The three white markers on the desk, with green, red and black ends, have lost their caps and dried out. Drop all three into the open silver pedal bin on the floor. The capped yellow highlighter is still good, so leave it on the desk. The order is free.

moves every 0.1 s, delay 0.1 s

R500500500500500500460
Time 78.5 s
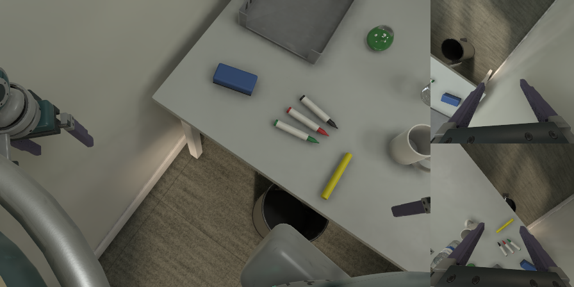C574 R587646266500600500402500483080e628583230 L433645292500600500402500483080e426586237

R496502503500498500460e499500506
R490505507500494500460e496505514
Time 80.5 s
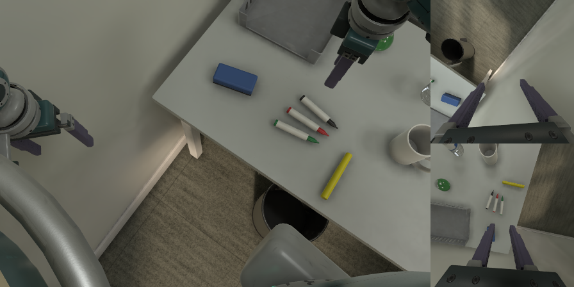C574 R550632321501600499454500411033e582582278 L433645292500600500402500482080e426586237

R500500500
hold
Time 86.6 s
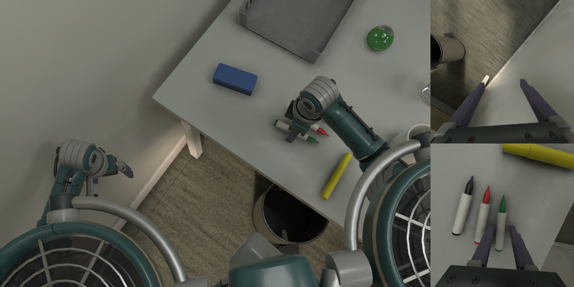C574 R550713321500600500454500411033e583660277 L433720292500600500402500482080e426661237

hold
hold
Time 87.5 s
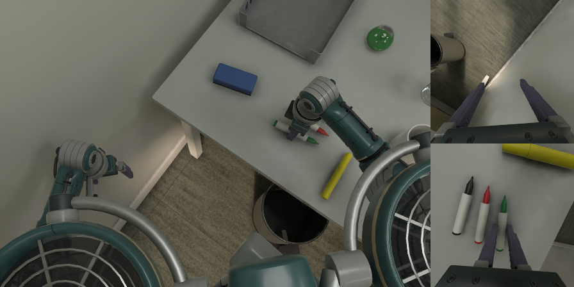C574 R550713321500600500454500411017e583660277 L433720292500600500402500482080e426661237

hold
hold
R499488499
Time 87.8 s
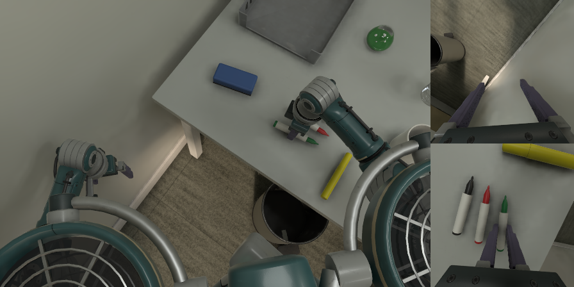C574 R550713321500600500454500411017e583660277 L433720292500600500402500482080e426661237

R497476495
R488477479500501498500e507491500
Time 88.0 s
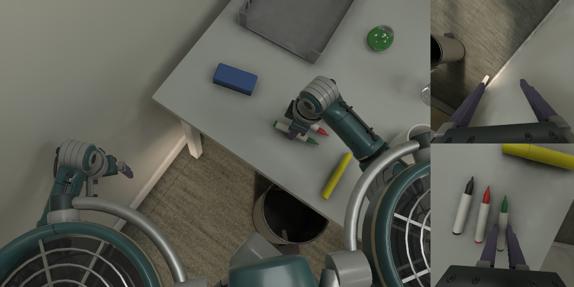C574 R549710320500600500454500411017e583659277 L433720292500600500402500482080e426661237

R479486461501501495500e507490501
R475493451501501493500e503488502
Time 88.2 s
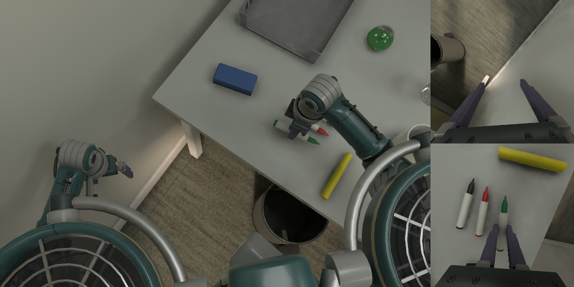C574 R546705315502600501453502412017e585657277 L433720292500600500402500482080e426661237

R475496448500501493500e496485504
R476500449499501494500e490485505
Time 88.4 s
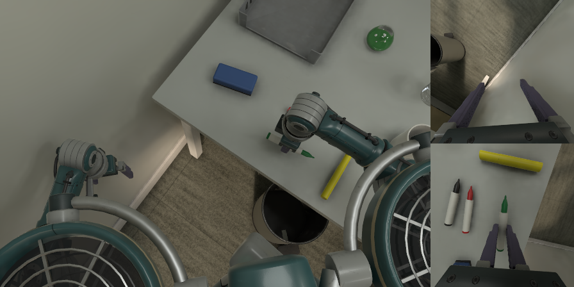C574 R541704305508600503453507412017e585654278 L433720292500600500402500482080e426661237

R477506451500501494500e483484506
R480515454501501493500e477486506
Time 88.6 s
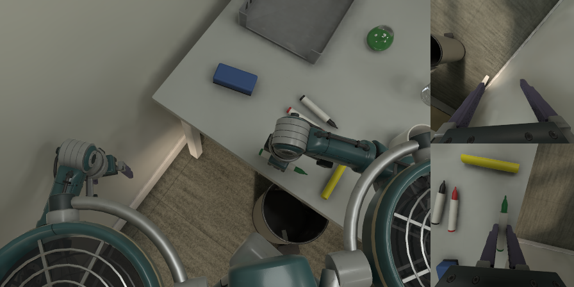C574 R536704294512599504453509412017e582651279 L433720292500600500402500482080e426661237

R485523458501501493500e474494504
R491532466501502493500e475503502
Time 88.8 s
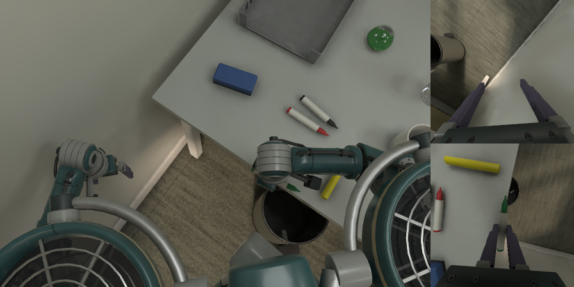C574 R533708285518598506453513413017e576649280 L433721292500600500402500482080e426661237

R496541473502501493500
R502548481503501493500
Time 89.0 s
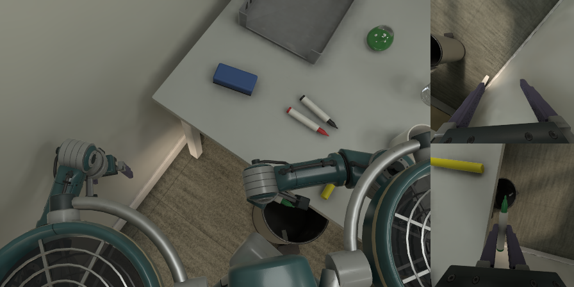C574 R531715279523597506453517414017e571652280 L433720292500600500402500482080e426661237

R506551486504501494500
R510553492505500494500
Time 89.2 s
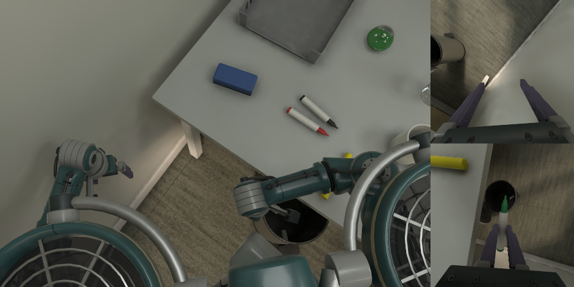C574 R532726275528595508453522414017e568658279 L433720292500600500402500482080e426661237

R514553496506499495500
R517553498507499495500
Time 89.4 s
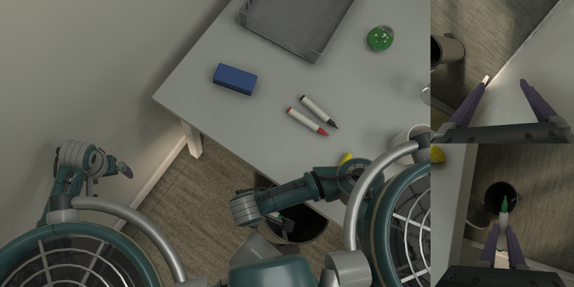C574 R534737273533594512454527415017e566665277 L433720292500600500402500482080e426661237

R518553500508499496500
R520552502508498496500
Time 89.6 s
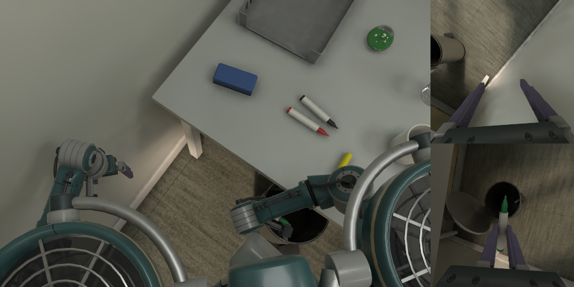C574 R537746273536592516456532416017e565668275 L433720292500600500402500482080e426661237

R522551503508498497500
R524550504509498498500
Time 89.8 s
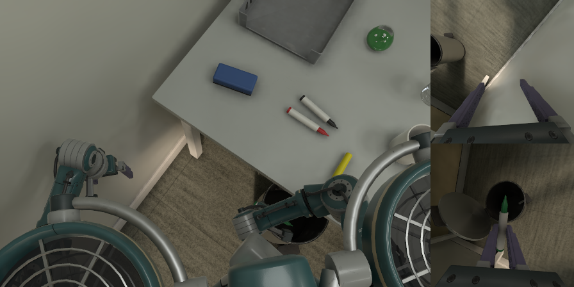C574 R541757274538590522458538418017e564674272 L433720292500600500402500482080e426661237

R524549505509497499500
R525549506509497500500e508531471
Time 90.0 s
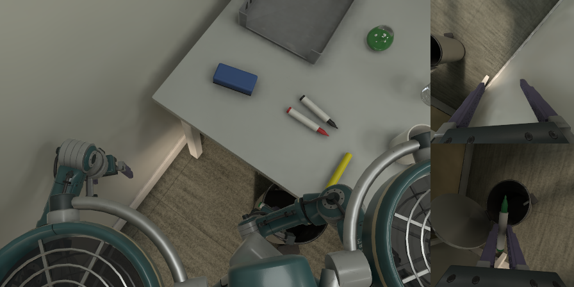C574 R548770275540587529460545420017e565683265 L433720292500600500402500482080e426661237

R527547507508497501500e510531467
R530544507507497502500e509526468
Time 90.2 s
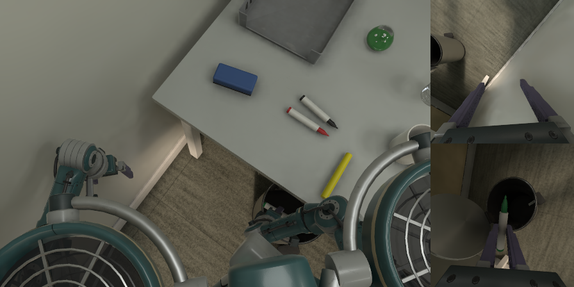C574 R553781276540585535462550422017e566690258 L433720292500600500402500482080e426661237

R529540508507496503500e505522470
R527534507506496503500
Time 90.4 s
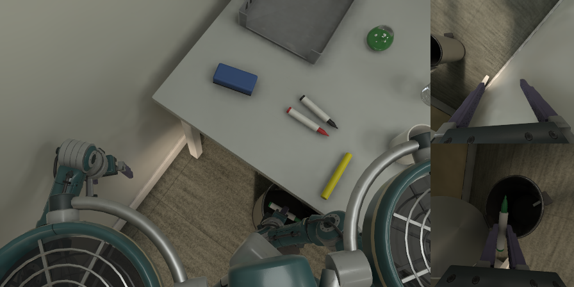C574 R560790278538583541463554424017e567694252 L433720292500600500402500482080e426661237

R522528506505497504500
R513516504
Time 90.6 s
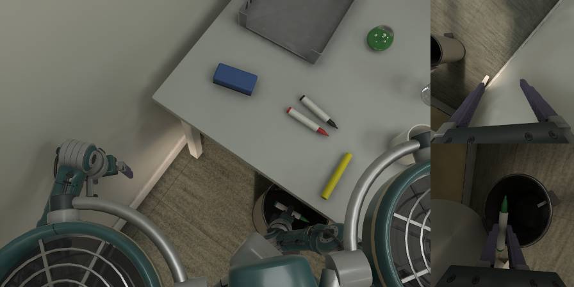C574 R564795279536582544464556425017e567696249 L433721292500600500402500483080e426661237

hold
hold
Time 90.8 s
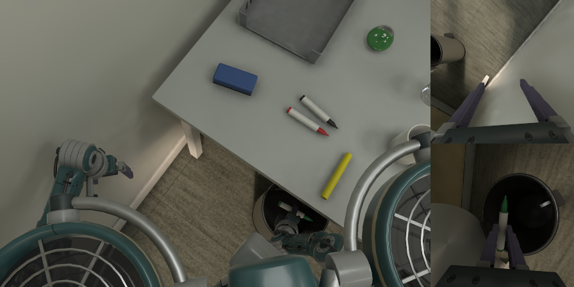C574 R567799280533582547464557426017e566698245 L433721292500600500402500482080e426661237

R500500501500500500500
hold
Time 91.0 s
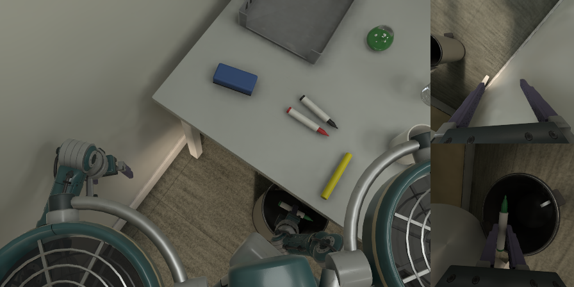C574 R567799280533582547464556426017e566698245 L433720292500600500402500482080e426661237

R500500499
hold
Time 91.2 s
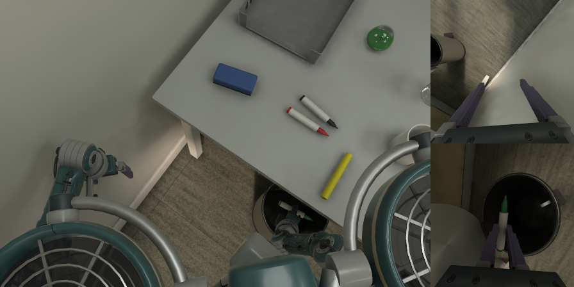C574 R567799280533582547464556426017e566698245 L433720292500600500402500482080e426661237

hold
R500500501500500500516
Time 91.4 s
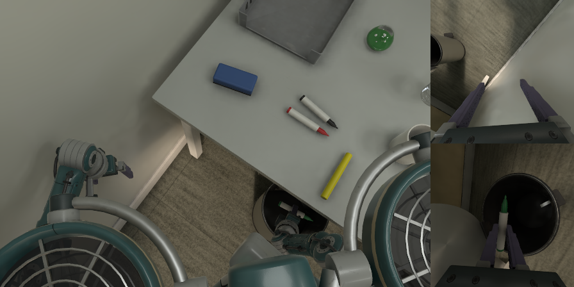C574 R567799280533582547464556426017e566698245 L433720292500600500402500482080e426661237

hold
R500500500
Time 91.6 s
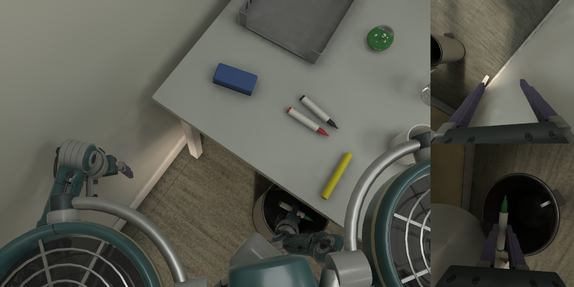C574 R567799280533582547464557426017e566698245 L433720292500600500402500482080e426661237

hold
hold
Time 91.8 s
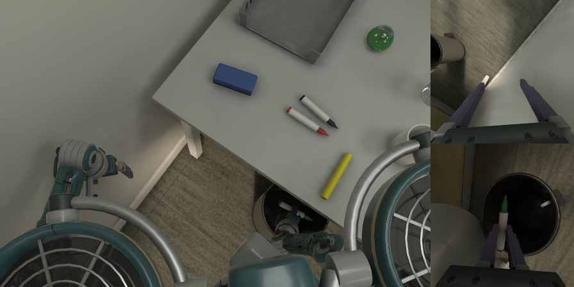C574 R567799280533582547464556426019e566698245 L433720292500600500402500482080e426661237

hold
hold
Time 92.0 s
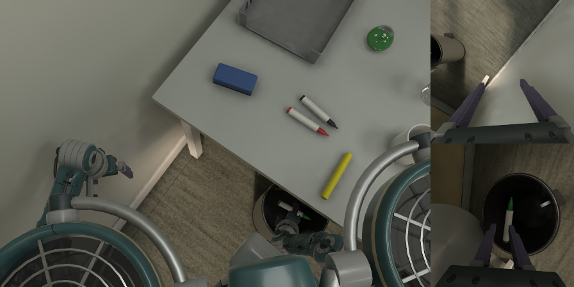C574 R567799280533582547464556426033e566698245 L433720292500600500402500482080e426661237

hold
R495494498499501499500
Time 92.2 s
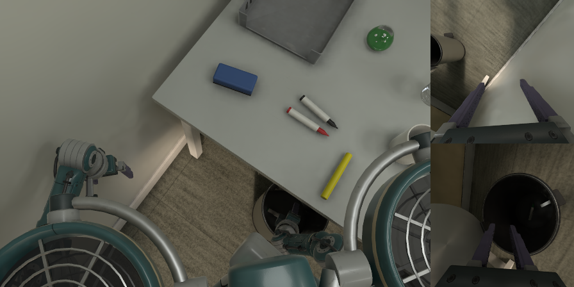C574 R567799280533582547464556426033e566698245 L433720292500600500402500482080e426661237

R485482494497502498500
R477471492495502497500
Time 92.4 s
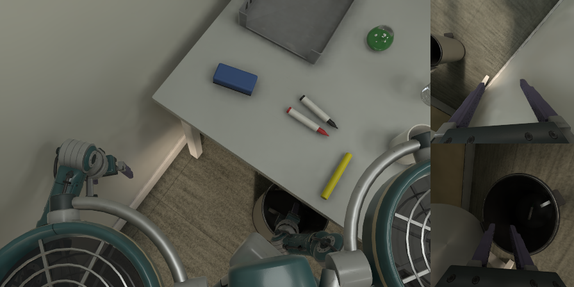C574 R567798279533582546464556426033e567698246 L433721292500600500402500482080e426661237

R473463491494502497500
R471458489493503497500
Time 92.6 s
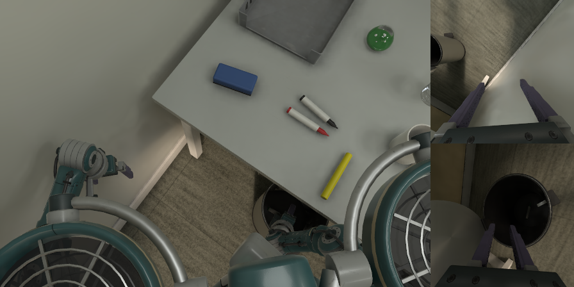C574 R560791277536583542464554424033e570693254 L433720292500600500402500482080e426661237

R470454489491503498500
R471452490490503499500
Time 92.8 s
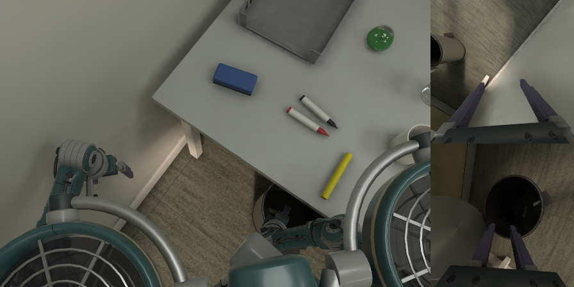C574 R554782275538585536463550422033e570690258 L433720292500600500402500482080e426661237

R473451492490503500500
R474450492490503501500
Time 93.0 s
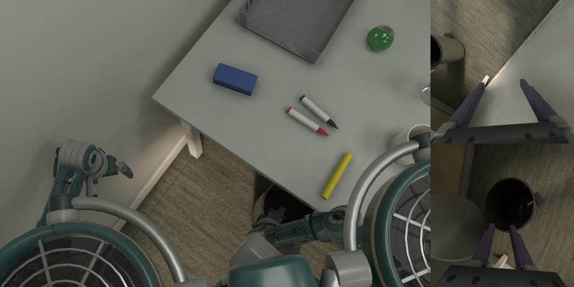C574 R548771273539587530461544419033e570686262 L433720292500600500402500482080e426661237

R475449493490502502500
R477449495490502503500e496479518
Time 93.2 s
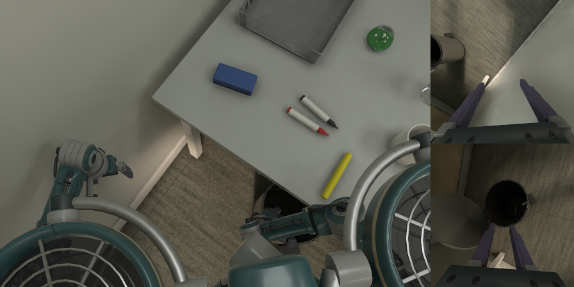C574 R544763271538589524460540417033e570685264 L433720292500600500402500482080e426661237

R479447497490502503500e495476518
R480447499490503504500e494470520
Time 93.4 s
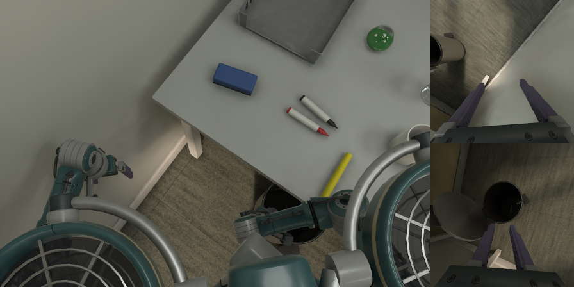C574 R538750270536592516457531415033e569678270 L433721292500600500402500482080e426661237

R482446502490503505500e494461522
R485446505491502505500e496453522
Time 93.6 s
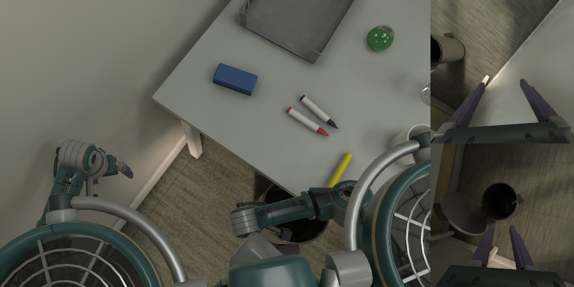C574 R535742270534594510456526414033e568674272 L433720292500600500402500482080e426661237

R489445510493503505500e502449519
R494447515494503505500e505453513
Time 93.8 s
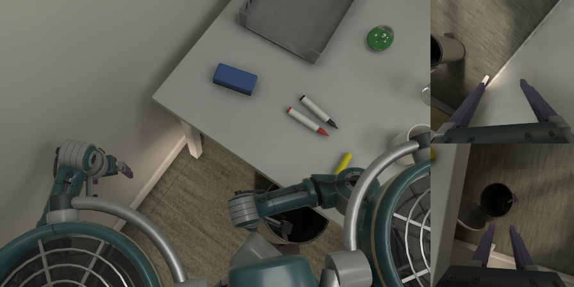C574 R532730271530595504454518413033e568665277 L433720292500600500402500482080e426661237

R501452523495503505500e515459508
R508459531496503505500e519467504
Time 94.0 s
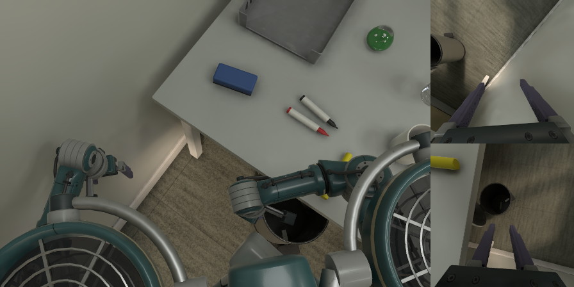C574 R530719274526596500451513414033e569655280 L433720292500600500402500482080e426661237

R516469539498503506500
R521478545499503506500
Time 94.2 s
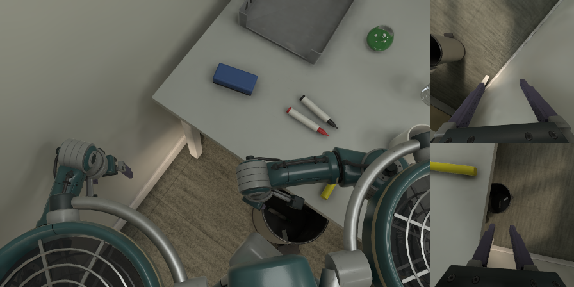C574 R531710280523597496449509414033e573648281 L433721292500600500402500483080e426661237

R525488548500502506500
R527494549501502506500
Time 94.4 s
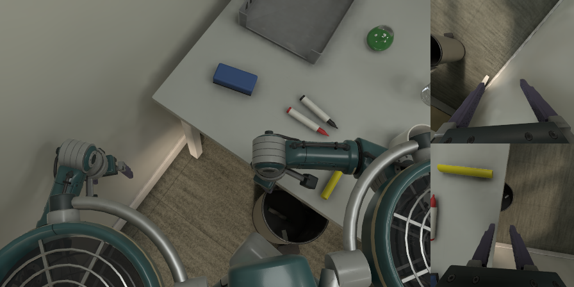C574 R536705289518598495447505415033e579645280 L433720292500600500402500482080e426662237

R529500549502502505500
R530503549502503505500
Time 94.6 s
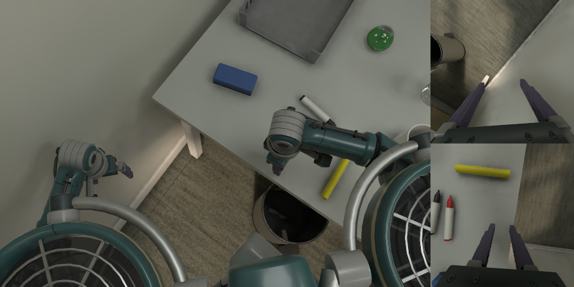C574 R543704302512599495445502416033e585644279 L433720292500600500402500482080e426662237

R530506549503503506500
R529507546504502506500
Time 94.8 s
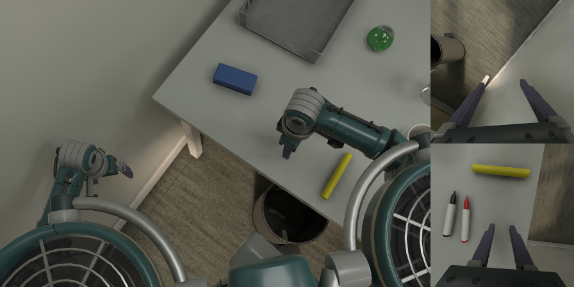C574 R549704313508600495443500418033e586645279 L433720292500600500402500482080e426662237

R524508539504502505500
R518507530504502504500
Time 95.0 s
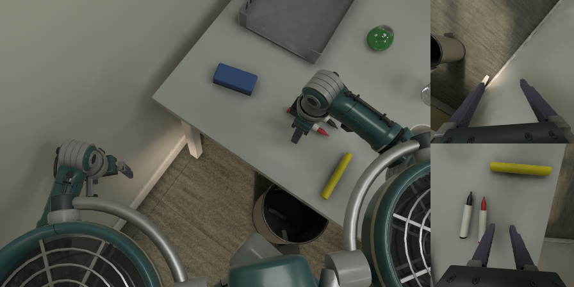C574 R553705320504600497442499418033e586646279 L433720292500600500402500482080e426662237

R509505517503501503500
R503502506
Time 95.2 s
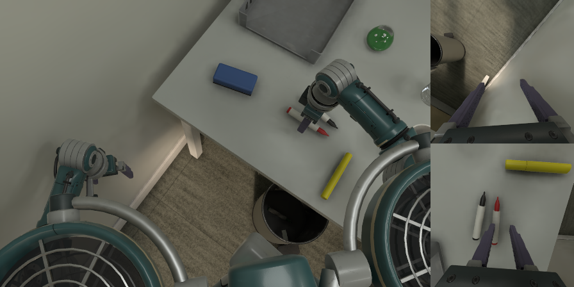C574 R557706326500600499441499419033e585646279 L433720292500600500402500482080e426662237

R500501501
hold
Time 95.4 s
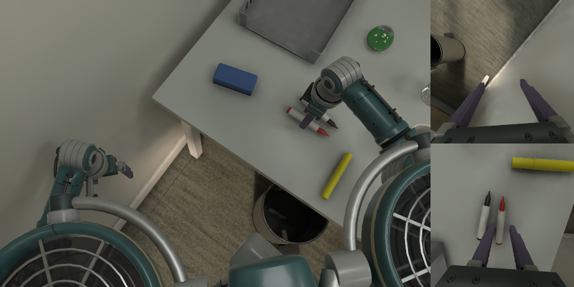C574 R558707328499600500441499419033e585647279 L433720292500600500402500482080e426662237

hold
hold
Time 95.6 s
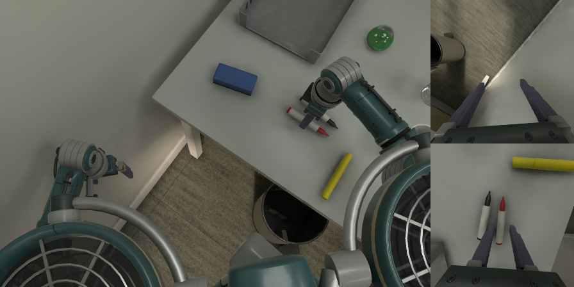C574 R558707328499600500441500419033e585647279 L433720292500600500402500482080e426662237

R500507500
R500513500
